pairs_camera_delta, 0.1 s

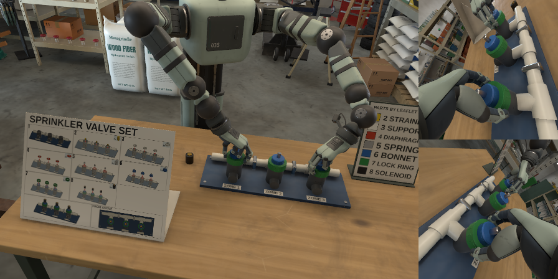R 85 57 981, -5 80 59, 97 18 -16, 52, tips 13 9 105, 20 74 105, 5 73 105, -8 36 47. L 352 91 954, -5 81 58, 89 -23 40, 53, tips 15 -5 105, 21 -70 105, 6 -71 105, -8 -36 47. Base. Camera 707, 4 -81 -58

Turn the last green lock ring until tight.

R: position x=+3 y=+2 z=-1 rotation rx=-1.3 ry=+12.0 rz=+8.9 grip=-15 thumb thumb_x=+2 thumb_y=+15 thumb_z=-2 index index_x=+0 index_y=-4 index_z=+0 middle middle_x=+0 middle_y=-5 middle_z=-1 ring ring_x=+0 ring_y=+0 ring_z=+0 | L: position x=+2 y=+2 z=-1 rotation rx=-0.8 ry=+8.7 rz=+5.9 grip=-15 thumb thumb_x=-3 thumb_y=-9 thumb_z=+0 index index_x=-1 index_y=+4 index_z=+0 middle middle_x=-1 middle_y=+4 middle_z=+0 ring ring_x=+0 ring_y=+0 ring_z=+0
